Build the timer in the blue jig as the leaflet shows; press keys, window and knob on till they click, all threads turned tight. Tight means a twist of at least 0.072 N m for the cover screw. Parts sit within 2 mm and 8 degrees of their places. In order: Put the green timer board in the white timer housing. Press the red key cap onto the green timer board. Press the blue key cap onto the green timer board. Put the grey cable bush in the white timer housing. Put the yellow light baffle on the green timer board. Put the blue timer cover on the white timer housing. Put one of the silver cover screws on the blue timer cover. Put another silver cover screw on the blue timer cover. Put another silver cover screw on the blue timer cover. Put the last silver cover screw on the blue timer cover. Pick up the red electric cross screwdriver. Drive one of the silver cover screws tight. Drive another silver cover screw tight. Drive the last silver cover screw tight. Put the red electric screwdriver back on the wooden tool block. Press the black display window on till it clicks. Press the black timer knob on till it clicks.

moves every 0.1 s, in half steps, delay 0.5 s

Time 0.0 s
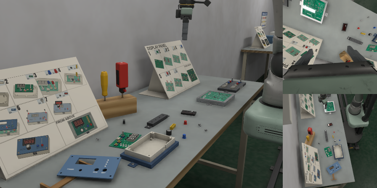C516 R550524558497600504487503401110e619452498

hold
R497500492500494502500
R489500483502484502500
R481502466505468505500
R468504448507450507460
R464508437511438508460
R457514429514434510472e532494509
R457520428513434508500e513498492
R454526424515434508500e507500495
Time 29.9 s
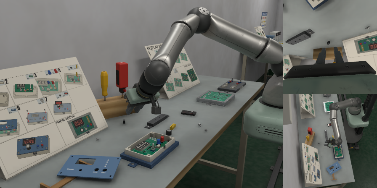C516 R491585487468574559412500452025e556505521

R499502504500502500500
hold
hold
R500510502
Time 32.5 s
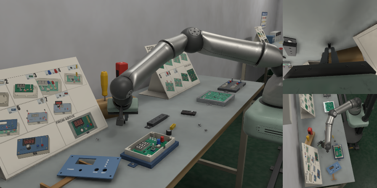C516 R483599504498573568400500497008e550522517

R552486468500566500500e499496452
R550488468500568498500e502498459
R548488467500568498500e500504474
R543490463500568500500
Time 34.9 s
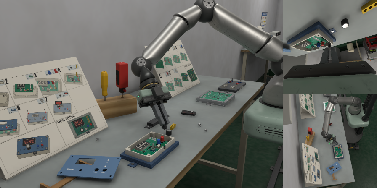C516 R521587458530573439590500543008e566492534

R490510459500558502500
R491514467500546502500
R495514481500530502500
R499512490500514500500e491512491
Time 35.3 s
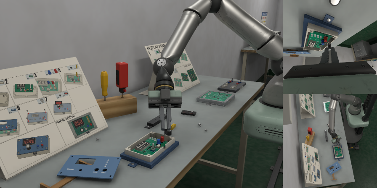C516 R520587448495573432600499492008e573484533

R499508496500504500500e497504490
Re499500496
hold
hold
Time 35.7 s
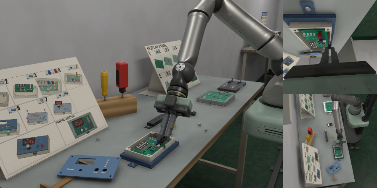C516 R518589439466573441587500450008e571485531

hold
R500502500500500498500
R500504500
R500504500
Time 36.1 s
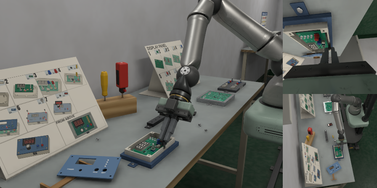C516 R518591437462573443583500444008e570486530

R500504500
R500506500
R500508500
R500510500
hold
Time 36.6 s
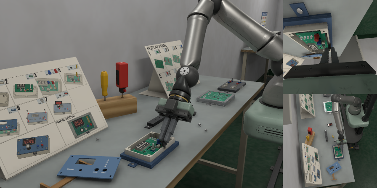C516 R518592437463573443583499444008e570486529

hold
R500504498500500500500
R500500500
hold
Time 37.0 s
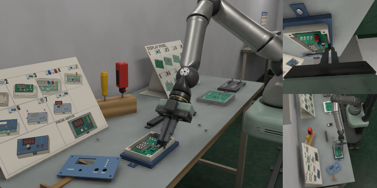C516 R518592438462573443583499444008e569487530

hold
R500504500
R500508500
R500512500
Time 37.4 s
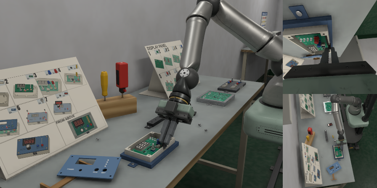C516 R518593437463573443583499444008e568488530

R500512500
hold
R500502500
hold
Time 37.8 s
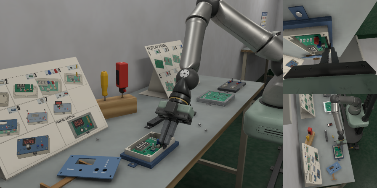C516 R518594438463573443583499444008e568489531

hold
R500502500500500500510
R500502500500500500505
hold
hold
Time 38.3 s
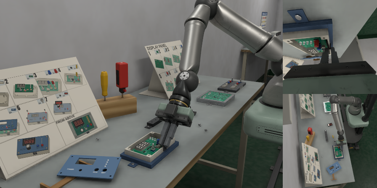C516 R518595438462573443583499444008e567491531

R500496500
R503486504
R507476521500498500500
R510466543502496500500
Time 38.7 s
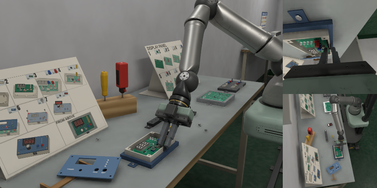C516 R518596438462573443583499444013e567491532

R516462566502496500516
R522466584502494498500
R524476597502494498500
R525486599502492500500
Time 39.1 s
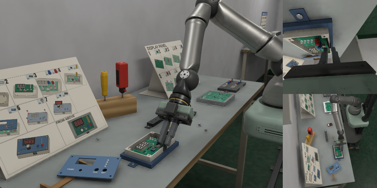C516 R518594438463573443583499445013e568490531

R525496601502492500500
R525504599502492498500
R526512597504494497500
R524518594504494497500
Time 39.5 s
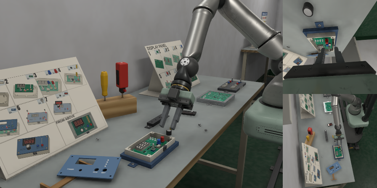C516 R521587452465574443585500447029e579480539

R519518576502494498500
R514514551500496500500
R508510527
hold
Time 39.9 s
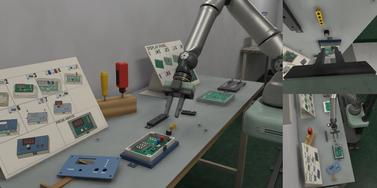C516 R528585477469575442588500453029e591477552

R500502502
hold
hold
R497508496
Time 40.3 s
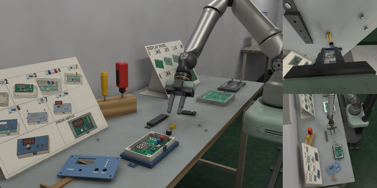C516 R532589491471576442590500456029e598478561

R497520494
R497534490
R496540488
R495538491502500500500
R497530492
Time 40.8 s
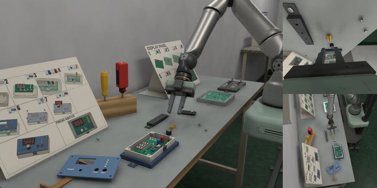C516 R532589492471576442590500456029e599478562

R497520494
R498510498
R500504498
R500502500500500500472
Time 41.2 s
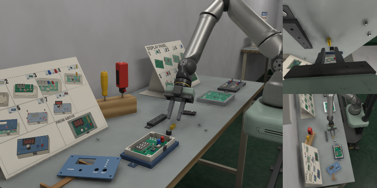C516 R531596490471576442590500456029e594484564

R500500500
hold
hold
hold
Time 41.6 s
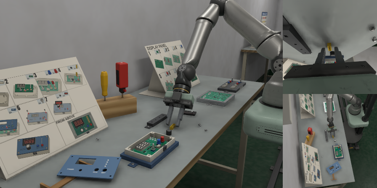C516 R530601489471576442590500456029e590488565

R500492498500498500500
R497484494500492500500
R492476485500480500500
R486470472500464500500
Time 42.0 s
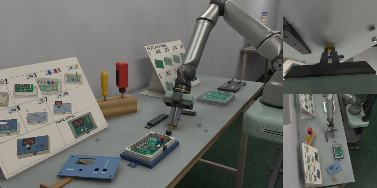C516 R530601489471576442590500456010e590488565

R477470457500448498500e462492449
R472474446500438498500
R469480442500434500500
R471480440500432500500
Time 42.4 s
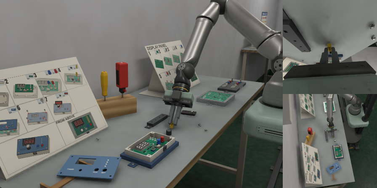C516 R530598488474576441592500460010e590486563

R471484440500432500500
R469490440500432500500
R471496440500432500500
R471500442500434500500
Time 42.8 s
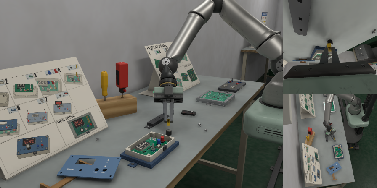C516 R525592478500576435600500500010e582484552

R476506449500442500500
R480514460500454500500
R489518477500470500500
R494516489500486500500
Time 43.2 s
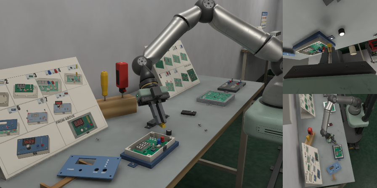C516 R518589465533576445586500551010e567494538

R497508496500496500500
hold
hold
hold
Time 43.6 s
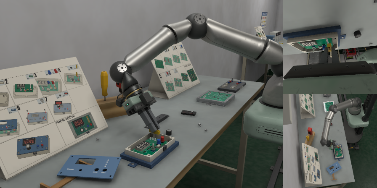C516 R513591454552576462559500581010e554509520

R500502500502500498500
R500504502503500495500
R500506502
R500506500
R502506498
